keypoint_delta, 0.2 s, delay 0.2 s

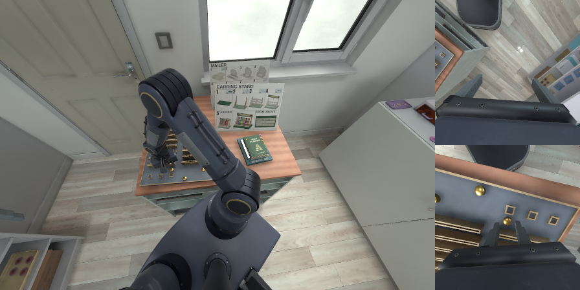R -252 708 335, 0 100 0, -91 0 -41, 34. L -607 455 17, 0 100 0, -69 0 -72, 110. Base. Head -46 56. Camera 755, 0 83 56, 100 0 0

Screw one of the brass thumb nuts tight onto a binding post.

R500516499500500501500500501 L500500500500500500500500500 B500500500 E500500
